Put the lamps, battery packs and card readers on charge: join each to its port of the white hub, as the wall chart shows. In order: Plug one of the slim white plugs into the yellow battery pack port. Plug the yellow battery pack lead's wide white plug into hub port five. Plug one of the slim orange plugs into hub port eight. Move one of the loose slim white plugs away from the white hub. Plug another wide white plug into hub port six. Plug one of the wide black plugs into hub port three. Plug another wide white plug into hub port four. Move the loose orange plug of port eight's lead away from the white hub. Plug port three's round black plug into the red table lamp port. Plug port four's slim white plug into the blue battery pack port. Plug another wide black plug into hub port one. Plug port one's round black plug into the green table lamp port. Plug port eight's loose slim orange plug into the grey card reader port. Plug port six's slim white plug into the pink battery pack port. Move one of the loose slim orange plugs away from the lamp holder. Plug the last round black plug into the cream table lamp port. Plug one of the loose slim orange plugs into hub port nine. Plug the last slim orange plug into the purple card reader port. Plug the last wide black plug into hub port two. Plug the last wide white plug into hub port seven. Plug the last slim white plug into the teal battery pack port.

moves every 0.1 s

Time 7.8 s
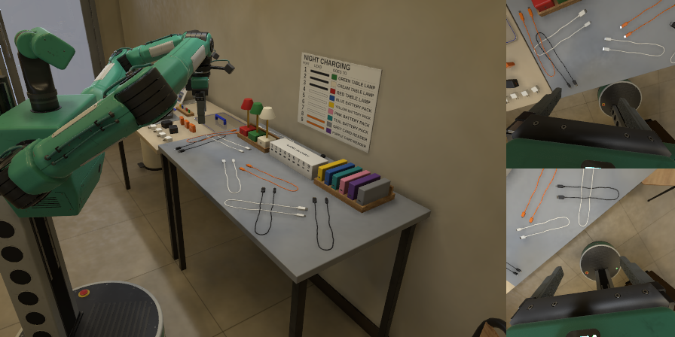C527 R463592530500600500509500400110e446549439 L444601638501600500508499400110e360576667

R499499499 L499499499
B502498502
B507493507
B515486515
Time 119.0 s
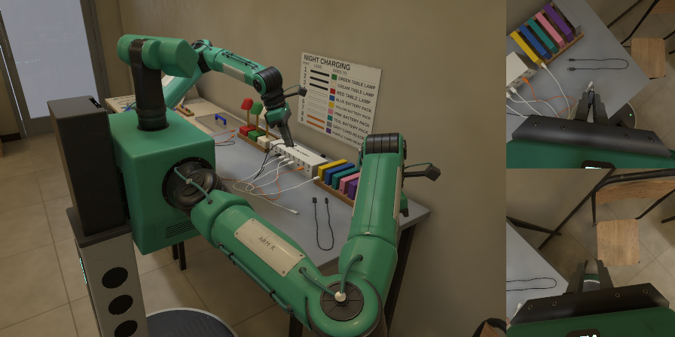C527 R584626424526597500498500400025e534602343 L535614526535593489470501405010e456557604

hold
L498499501
hold
hold
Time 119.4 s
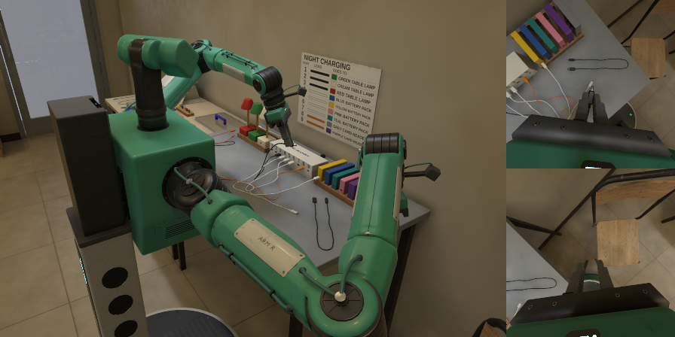C527 R584626424526597500497500400025e534602343 L534614526535593489470501405010e456558604

hold
hold
L497496506500498499500
L495491513500496499500
L492483524500493500500
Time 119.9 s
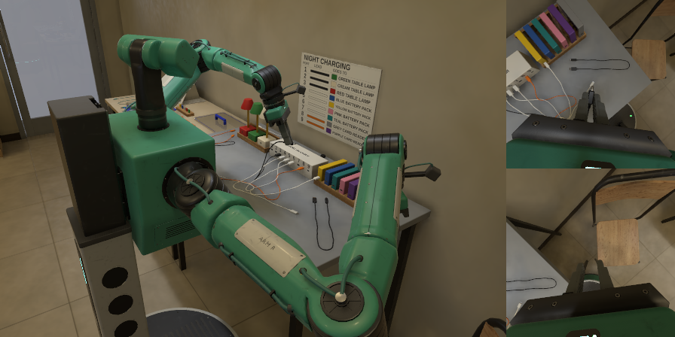C527 R584626424525597500497500400025e534602343 L534612529536593490473501404010e453557606

L490477534500490500500
L488471543500487500500e468493511
L487468548500485500500e465492510
L486466550500484500500e465493508
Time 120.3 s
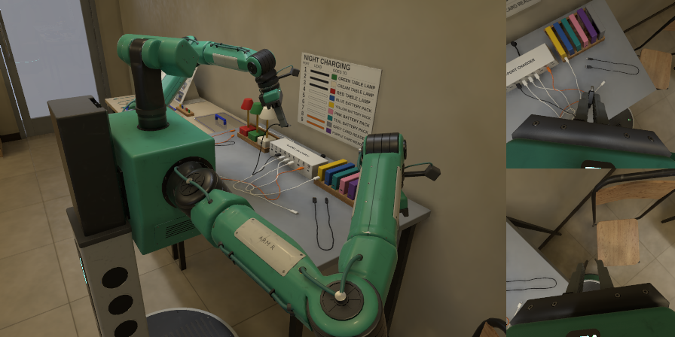C527 R584626424526597500498500400025e534602343 L530601545538593496489500401010e441555611

L485466551500484500500e467496507
L485466551500484500500e470497506
L485468551500485500500e472498505
L482475551501486500500e472500505
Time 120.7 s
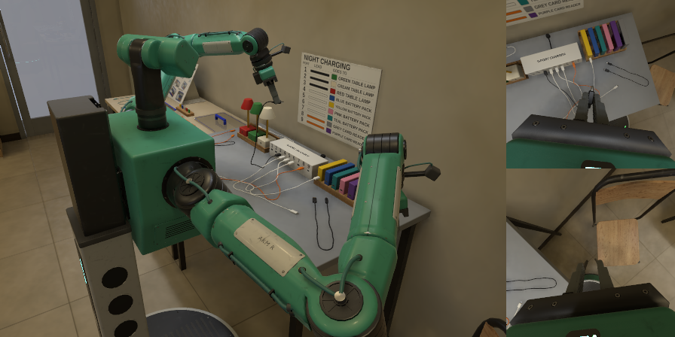C527 R584626424526597500497500400025e534602342 L525587567538593504512499401010e427554614

L479482551501487500500e472505507
L475492552501489500500e470511509
L472499553500490500500e467515510
L470504554500491500500e466518510
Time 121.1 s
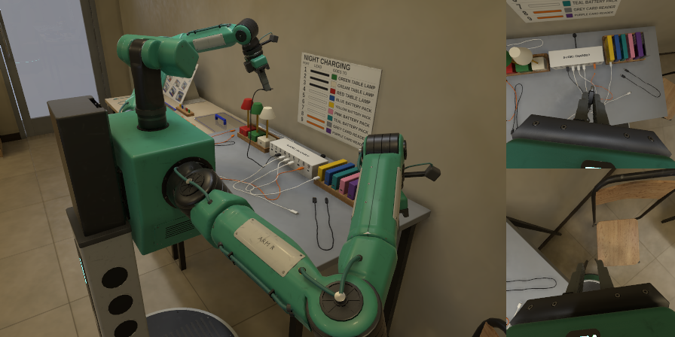C527 R584626424525597500498500400025e534602342 L517583589537592511528500404010e413558618

L470506554500491501500e468520509
L470507553501492501500e469520507
L470508553500492500500e470519505
L470507552500492500500
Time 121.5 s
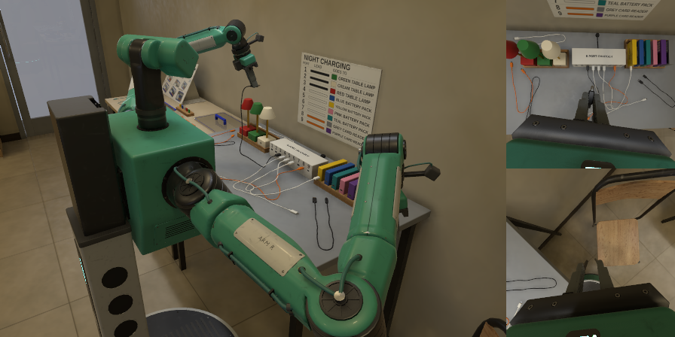C527 R584626424525597500498500400025e534602343 L505586611535593515539500408010e400566622

L469507553500492500500
L469509552501492500500
L470511552501492500500
L472516549501493500500e480516500
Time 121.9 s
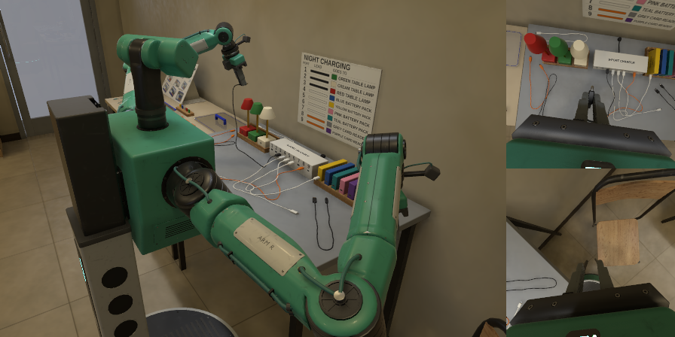C527 R583626424526597500498500400025e534602343 L494590634533593519550500413010e389575623

L474522546500495500500e480516499
L477530542
L479537539500499500500
L480541537
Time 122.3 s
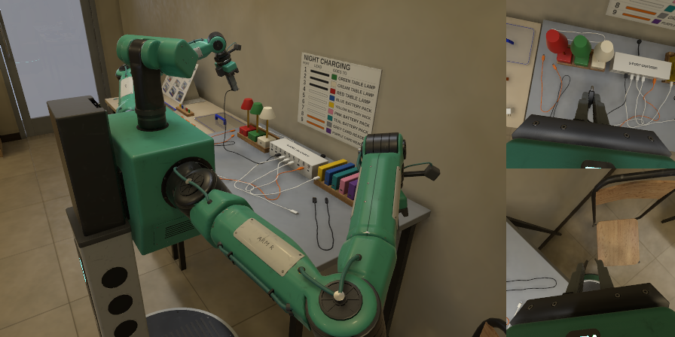C527 R583626424526597500497500400025e534602343 L485602653532593520553499415010e381583623

L480543536
L480543536
L481543536
L484545533e494509499
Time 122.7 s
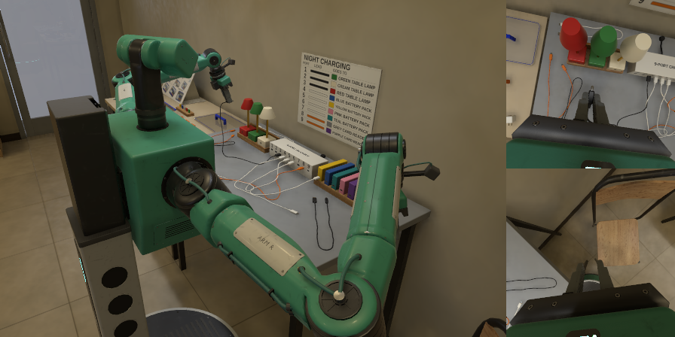C527 R583626424526597500498500400025e534602343 L477621669532593520554500416010e376591623

L489547530
L496549524
L502552520
L507553517
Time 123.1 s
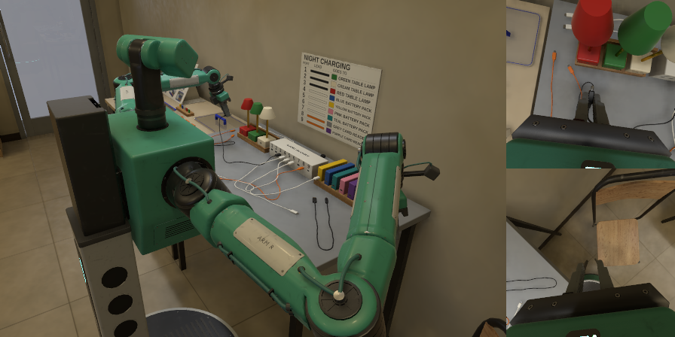C527 R583626424526597500497500400025e534602343 L476642680532593520554500416010e376594624

L510551514
L511544512
L511536510e522501507
L510524507
